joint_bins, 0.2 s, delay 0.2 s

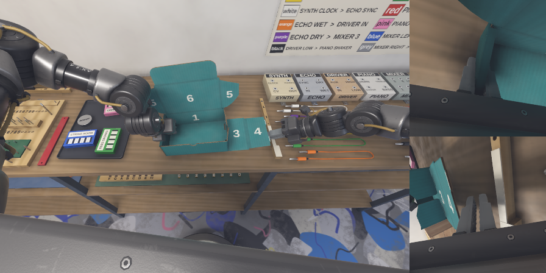R joints 81 47 -113 97 -19 18 -43, 541 -175 41, 12 75 -65, 14 -66 -74, 7. L joints 92 31 -120 120 -56 -41 2, 520 199 36, 49 -7 -87, 13 -98 15, 9. Torso joints 735. Base. Head 7 55. Camera 122 9 600, 57 7 -82, 12 -99 0

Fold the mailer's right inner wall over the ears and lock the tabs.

129 128 130 130 128 129 131 20 128 116 125 122 115 133 139 0 128 128 128 128 128 128
